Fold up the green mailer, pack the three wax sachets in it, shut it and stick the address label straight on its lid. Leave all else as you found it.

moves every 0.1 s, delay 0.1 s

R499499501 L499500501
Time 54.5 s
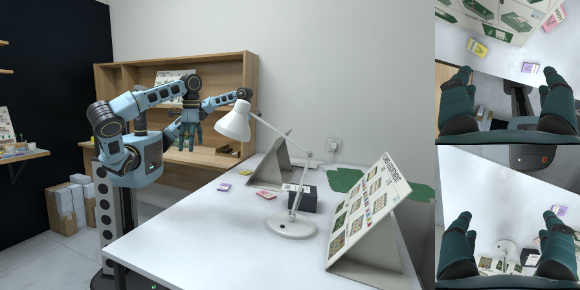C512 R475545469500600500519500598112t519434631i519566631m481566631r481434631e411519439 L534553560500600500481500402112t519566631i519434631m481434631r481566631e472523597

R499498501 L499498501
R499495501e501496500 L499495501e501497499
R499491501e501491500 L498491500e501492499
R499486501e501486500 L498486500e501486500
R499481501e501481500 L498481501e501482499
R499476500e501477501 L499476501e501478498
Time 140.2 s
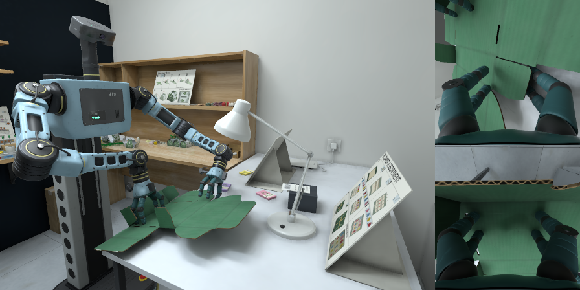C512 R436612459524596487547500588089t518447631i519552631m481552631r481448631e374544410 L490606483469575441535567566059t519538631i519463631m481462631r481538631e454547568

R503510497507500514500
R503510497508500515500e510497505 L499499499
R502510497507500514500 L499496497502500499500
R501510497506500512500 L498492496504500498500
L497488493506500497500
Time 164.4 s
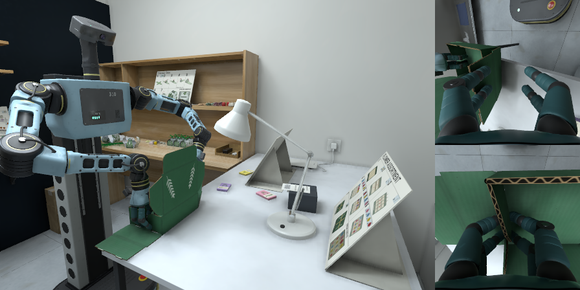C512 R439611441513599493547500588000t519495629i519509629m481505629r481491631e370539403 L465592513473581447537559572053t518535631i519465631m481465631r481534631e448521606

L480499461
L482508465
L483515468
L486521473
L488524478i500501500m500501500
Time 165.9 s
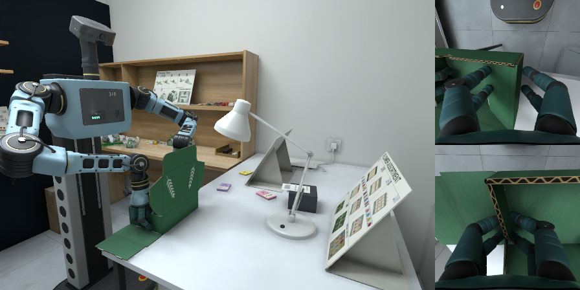C512 R439611441513599493547500588000t519495629i519509629m481505629r481491631e370539403 L453603490487596476545527585049t518532631i519466631m481466631r481533631e459535579

L500515501513500494500
L501511502509500496500t500495499i500508499m500508499r500493499
L501508502506500497500t500496499r500494499
L501507503505500497500t500494499i500508499m500508499r500491499
L501505504505500498500t500494499i500509498m500509498r500490498
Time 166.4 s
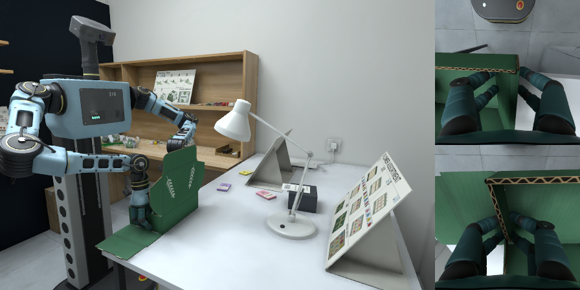C512 R439611441513599493547500588000t519495629i519509629m481505629r481491631e370539403 L454608491495600492546510588029t518523630i519478630m481478630r481523630e460537570

L502503505505500498500t500493499i500510498m500510498r500490498
L502501505505500498500t500494499i500510497m500510497r500490497
L503500506505500498500t500494499i500512497m500512497r500489497
L502499505504500498500i500514496m500513496r500489497
L502498505t500494498i500515495m500515495r500488496
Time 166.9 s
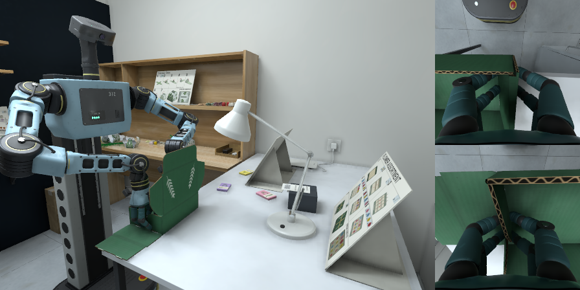C512 R439611441513599493547500588000t519496629i519509629m481505629r481491631e370539403 L454609492499600498547502588020t518517629i519481629m481481629r481517629e461537568

L502498504i500517494m500517494r500488495
Lt500493497i500519493m500518493r500487494
L501499503i500520492m500519492r500485493
L501501503t500492497i500520492m500520492r500484493
L501502503t500491497i500522491m500521491r500483493
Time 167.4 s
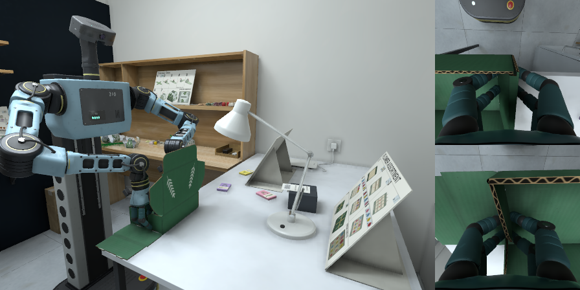C512 R439611441513599494547499588000t519496629i519510629m481505629r481491631e370539403 L455608493500600500547500588019t518516629i519481630m481481630r481516629e461537567

Lm500522491r500482492
Lt500490496i500522490m500522490r500481491
Lt500490496i500520491r500481491
Lt500491496i500516492m500516492r500482490
Lt500487495i500518492m500517492r500478489
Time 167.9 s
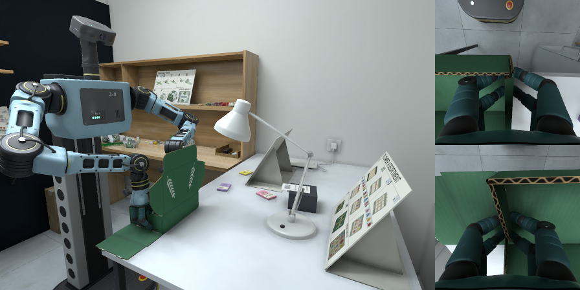C512 R439611441513599493547500588000t519496629i519510629m481505629r481491631e370539403 L455609494500600501546499589004t518512628i519491626m481491626r481512628e461537568

hold
Lt500494498i500509497m500508497r500489496
Lt500501500i500500499m500500499r500501500
Lt500503500i500498499m500498499r500503500
Lt500503499i500497499m500497499r500503499
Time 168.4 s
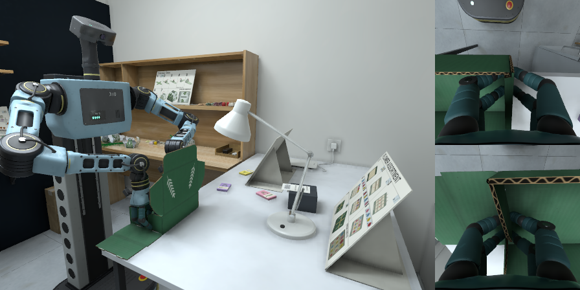C512 R439611441513599493547500588000t519496629i519510629m481505629r481491631e370539403 L455609494500600501546499589005t518512628i519491628m481491627r481512629e461537568

hold
Lt500501500m500499500
L502489499
L507472497500499500500t500502501i500497501m500497501r500502501
L511457495t500504502i500494503m500494503r500505502
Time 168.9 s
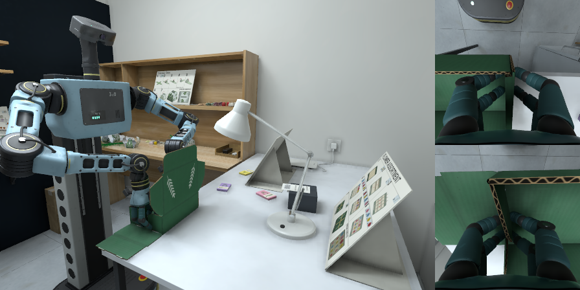C512 R439611441513599493547500588000t519496629i519510629m481505629r481491631e370539403 L455608494500600501547499588011t518515628i519488627m481488627r481515628e461537568

L514450492t500505503i500493504m500493504r500506503
L512459492t500500502i500498503m500498503r500501502
L508476493i500501502
L504491495t500496500i500503501m500503501r500497501
L502499496t500496501i500504501m500503501r500497501
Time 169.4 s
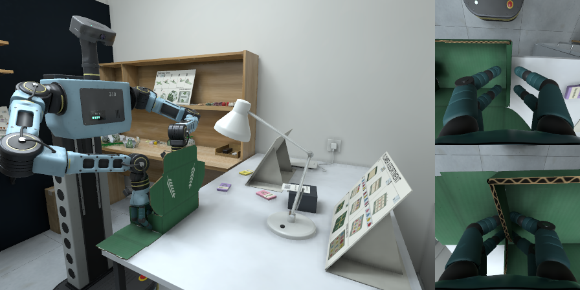C512 R439611441513599493547500588000t519496629i519510629m481505629r481491631e370539403 L460592491500600500546500589019t518518631i519483631m481483630r481519630e464531567

Lt500496500i500505500m500504500r500496500
L500501497t500495500i500505500m500505500r500495500
L500501497t500495500i500506500m500505500r500495500
L500502497t500495500i500505500m500505500r500495500
L500504498t500495500i500505500m500505500r500495500
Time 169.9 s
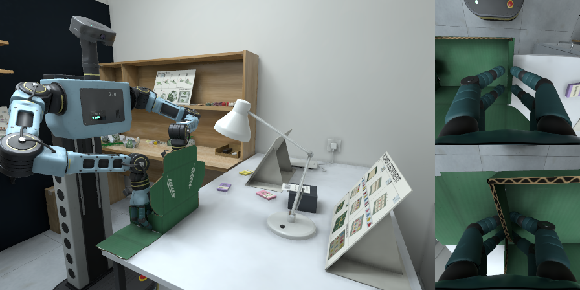C512 R439611441513599493547500588000t519496629i519510629m481505629r481491631e370539403 L460591490500600500546500589006t518511631i519489631m481488631r481513631e464531565

L499506499t500495500i500505500m500505500r500495500
L499508499t500496500m500505500r500495500
L500510500r500495500
L500510500t500495498i500507497m500505498r500494498
L500510500i500508496m500506497
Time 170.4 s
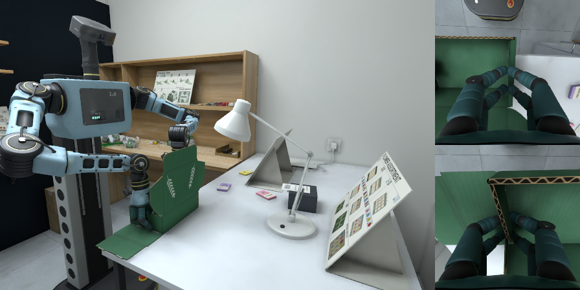C512 R439611441513599493547500588000t519496629i519510629m481505629r481491631e370539403 L460594489500600500546500589000t518506632i519493632m481494632r481507632e463532565

L500512500t500487494i500522489m500519490r500482490
L499513500t500480489i500532479m500530480r500471481
L499513499t500477486i500536474m500534476r500468477
hold
Lt500479487
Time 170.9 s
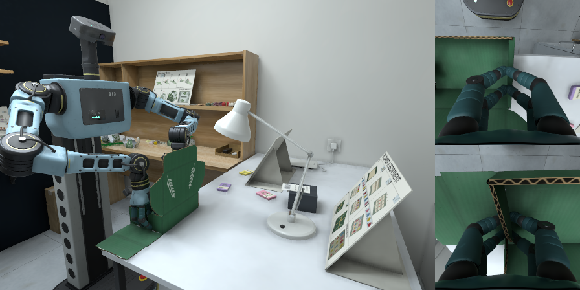C512 R439611441513599493547500588000t519496629i519510629m481505629r481491631e370539404 L461595490501600501546499589000t518503629i519494632m481495631r481504629e463532565

hold
L499504498
L499492498e503494501
L499487498
L499486499
hold
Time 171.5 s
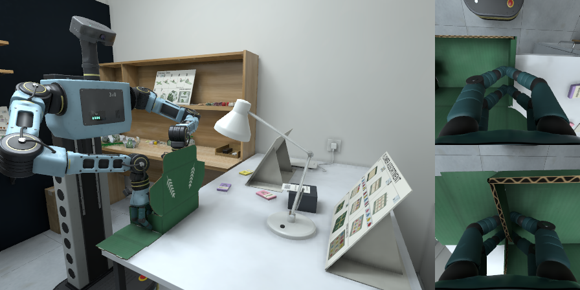C512 R439611441513599494547500588000t519496629i519510629m481505629r481491631e370539403 L461593489500600501546499589000t518503629i519494632m481495631r481505630e464531564

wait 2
L500500500
hold
Lt500482489i500532478m500528480r500473482
Lt500489494i500523486m500520488r500482489
L500501500t500495497i500514493m500510494r500491495
Lt500501500i500505497m500502498r500499499
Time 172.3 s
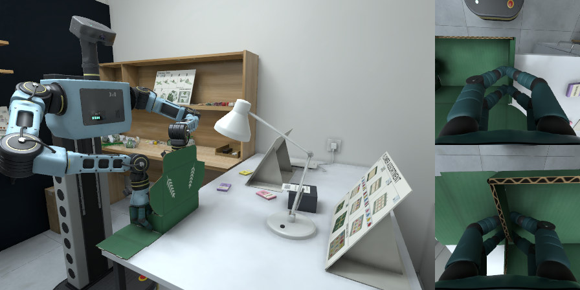C512 R439611441513599493547500588000t519496629i519510629m481505629r481491631e370539403 L460591489500600500546500589000t518503630i519494632m481495631r481505630e464530565

Li500504497m500501498r500499499
L500500500r500499499
Lt500499499i500504498
hold
L499499495i500504498
L494495478t500505500i500497499m500496500r500504500
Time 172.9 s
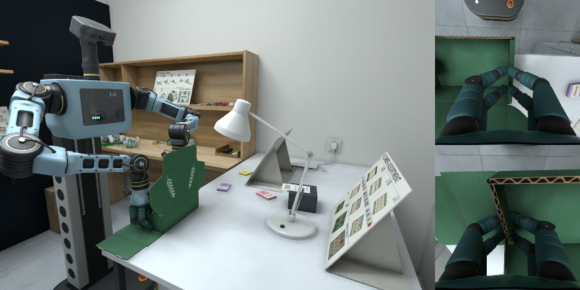C512 R439611441513599493547500588000t519496629i519510629m481505629r481491631e370539403 L460591489500600500546500589000t518506630i519493631m481493630r481507630e464531565

L489494462t500514501i500487500m500487501r500513501
L489505456t500519501i500481501m500482501r500518501
L492520461i500484501
L496537475t500507500i500491500r500508500
L499547488t500501500m500497500r500503500
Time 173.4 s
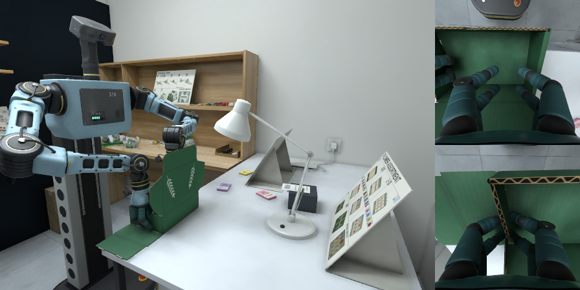C512 R439611441513599494547500588000t519496629i519510629m481505629r481491631e370539403 L457594475500600501546499589032t518525631i519477632m481477631r481523631e463533552

L500548496
R499507500500500500500t500505498i500491497m500492496r500511495 L500542500i500501500
R500506500501500503500t500501499i500497499m500498499r500503499 L500535501t500499500r500499500
R501504500503499507500t500499500i500501500m500501500r500499500 L500527501m500501500
R501501500504499510500t500497500i500504500m500503500r500496500 L500517501
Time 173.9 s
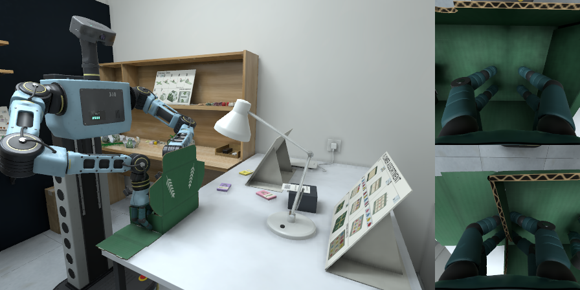C512 R439611441512599494547500588000t519496629i519510629m481506629r481491631e370539404 L457610473500600501546499589033t518525631i519476631m481476631r481524631e459539547

R502499501505499510500t500494501i500506501m500506500r500495500 Lt500499500
R503498501504499507500t500479502i500521502m500522501r500481500 Lt500497500i500504500m500504500r500496500
Rt500474501i500523501m500524501r500479500 Lt500494499i500510498m500509498r500490498
Rt500480501i500515501m500520501r500483500 Lt500490498i500515496m500515496r500484496
Lt500489497i500516495
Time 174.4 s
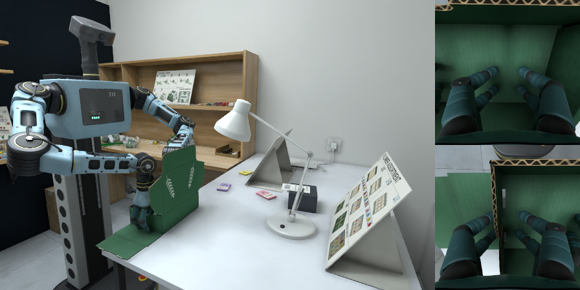C512 R439611442500600500545500589041t519473631i519530631m481526631r481472631e374539406 L457612473500600500546500589029t518524630i519479630m481479630r481522630e458540547

Li500511497
R499497500i500501500 Lt500494500i500501500m500501500r500499500
R498486499 Lt500497501i500495502m500495502r500504502
R497474498 Lt500499502i500492503m500493503r500507503
R496465498 Lt500500502i500492503m500492503r500508503
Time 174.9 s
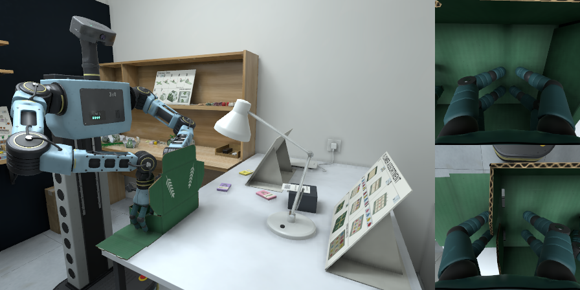C512 R439609442500600500545500589049t519467631i519533631m481532631r481467631e374538405 L457612474500600502546498589015t518520629i519489628m481490627r481511628e458540547

R496462499 Lt500500502i500492503m500492503r500508503
R496461500 Lt500500501m500492502r500508502
R494464497501500500500 Lt500500501i500493502m500492502
R484476486508500497500 Li500493502r500507502
R473489473515500494500 Lt500500501i500492502m500493502
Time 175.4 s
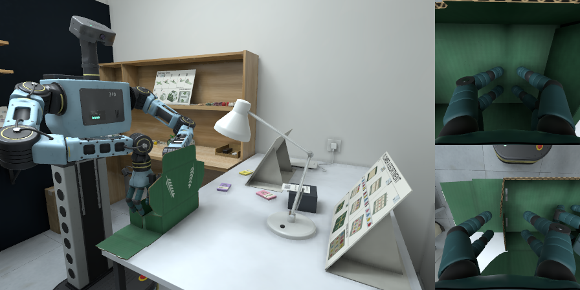C512 R437593441501600501545498589049t519467631i519533631m481533631r481467631e372533401 L457612473500600502546498589020t519522630i519486629m481485629r481515629e458540547

R465498464520500491500 Lr500506502
R461502461522500490500
R461503461523500490500 Lr500506502
R461505462523500490500 Lt500500501m500494502
R460509465523500489500
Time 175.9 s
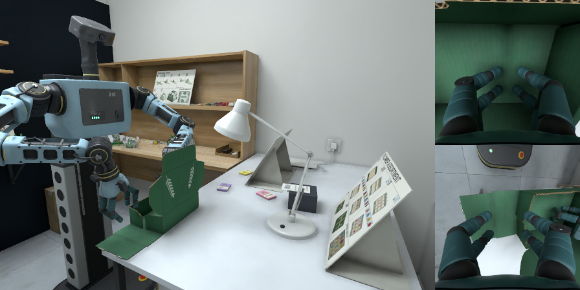C512 R422592428514594530543467584050t519467631i519533631m481533631r481467631e345528392 L457612473500600502546498589022t519522630i519484629m481484629r481516629e458540547

R458514469522500489500
R457520475522501489500
R461522481520501490500
R474517488514501493500
R487509494
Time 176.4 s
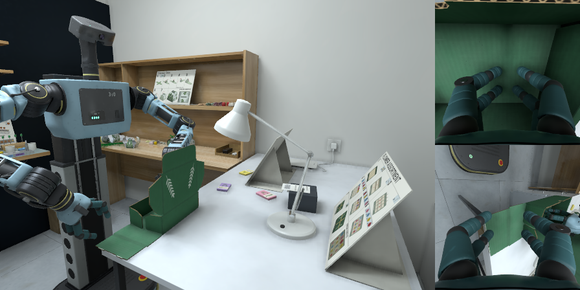C512 R406597418528579555536438570050t519467631i519533631m481533631r481467631e323520392 L457612473500600502546498589022t519522630i519484629m481484629r481516629e458540547

hold
hold
hold
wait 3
R502501501
hold
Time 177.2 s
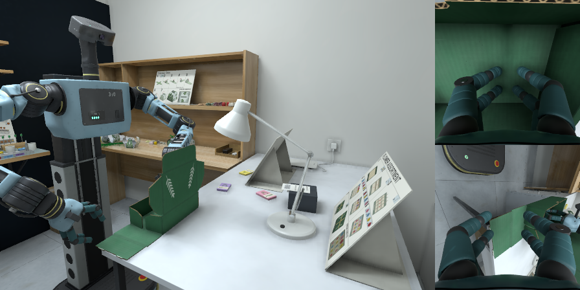C512 R403600417530574560534433566050t519467631i519533631m481533631r481467631e321519393 L457612473500600502546498589023t519523630i519484629m481484629r481516629e458540547

hold
R501500500
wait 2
R501515500
R502530501e511515501
R503542501e516522502
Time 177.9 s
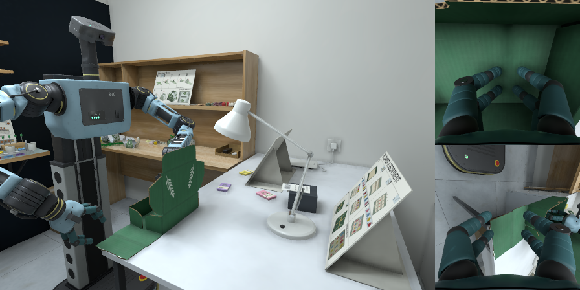C512 R403602417530574560534433566050t519467631i519533631m481533631r481467631e322520393 L457612473500600501546498589023t519523630i519484629m481484629r481516629e458540547

R504542502
R506531508
R508517514499500500500
R510507519
R510500520
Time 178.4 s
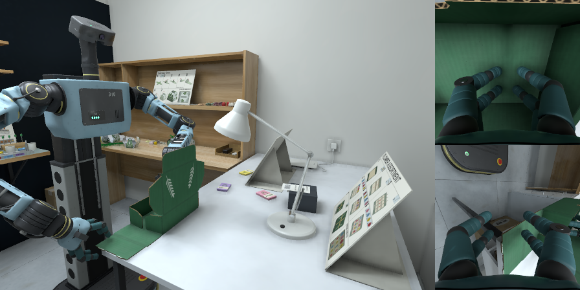C512 R405615420530574560534433566050t519467631i519533631m481533631r481467631e328529394 L457612473500600502546498589023t519523630i519484629m481484629r481517629e458540547

R507483515
R505465509
R505453506498500501500
R509450509496499502500
R515450517491499505500
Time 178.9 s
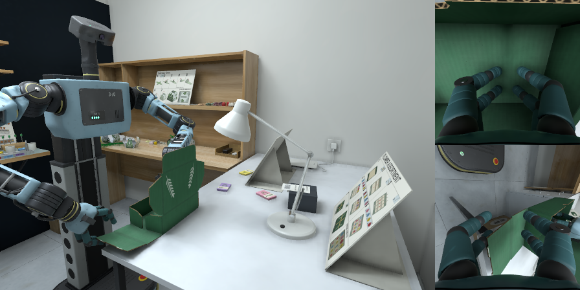C512 R408607425530575559534434567050t519467631i519533631m481533631r481466631e326525393 L457612473500600502546498589023t519523630i519484629m481484629r481517629e458540547

R520450527486499508500r500501500
R524453537481500509500
R527458543479500510500r500503500
R527468546480500509500e558514500
R526477545482501508500r500504500
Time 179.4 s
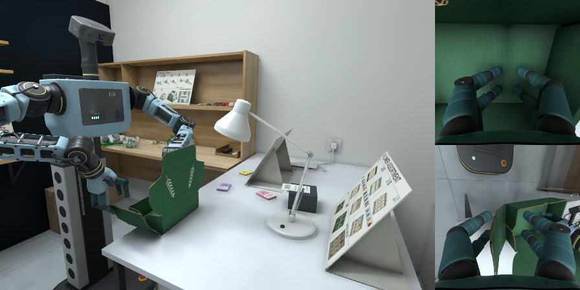C512 R416585437519590540541456580050t519467631i519533631m481533631r481465631e333523391 L457612473501600502546498589023t519523630i519484629m481483629r481517629e458540547

R522487541485500506500
R518494535489500504500
R511498523493500502500r500503499
R506499510498500501500t500498500i500501500m500502500r500502499
R502494491504500498500r500501499
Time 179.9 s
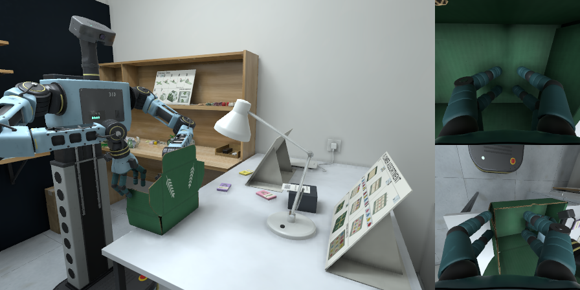C512 R424581451512597523544474586050t519467631i519533631m481533631r481467631e355528393 L457612473500600501546499589023t519522630i519484629m481483629r481517629e458540547

R499489474509500496500
R493494458512500494500i500501500
R486504448513500494500
R482512443513500494500r500500501
R480516441513500494500
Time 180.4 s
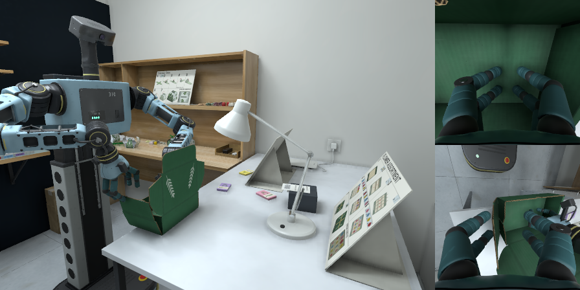C512 R421580438518591536542460581053t519465631i519534631m481534631r481467631e343525390 L457612473500600501546499589023t519522630i519483629m481483629r481517629e458540547

R481518440511500494500r500499500
R482521440510500494500r500499500
R483523441509500495500
R484523445508500495500
R489516461506500497500
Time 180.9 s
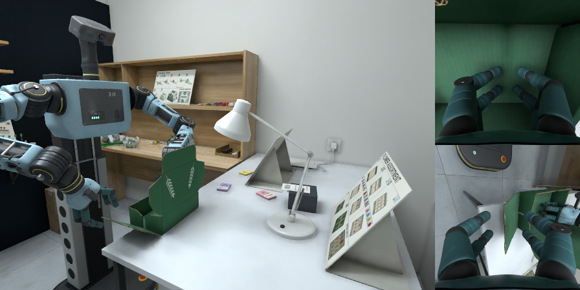C512 R413588413525582551537443573053t519465631i519534631m481535631r481466631e327519391 L457612473500600501546499589023t519522630i519483629m481483629r481517629e458540547

hold
R499503494
hold
hold
hold
R499514501
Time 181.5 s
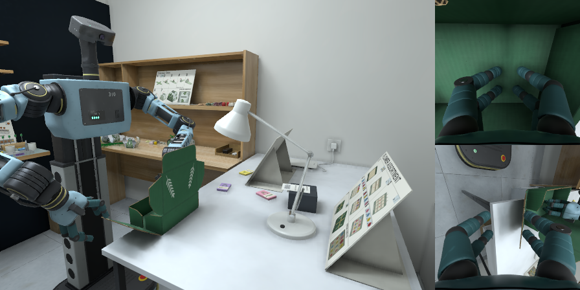C512 R411591406527580554536439571053t519465631i519534631m481535631r481466631e326520391 L457612473500600501546498589023t519523630i519483629m481483629r481517629e458540547

R499527502499501500500
R498537503
R499537504e508512502
R503525512
R509507521
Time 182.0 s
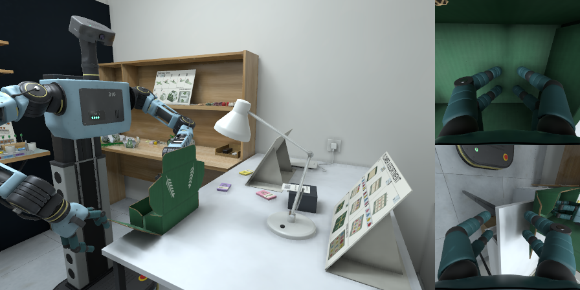C512 R410601407528580554536440571053t519465631i519534631m481535631r481466631e328524392 L457612473500600501546498589023t519523630i519483629m481483629r481517629e458540547

R513487529
R516473532
R519468537
R521469541
R522475544
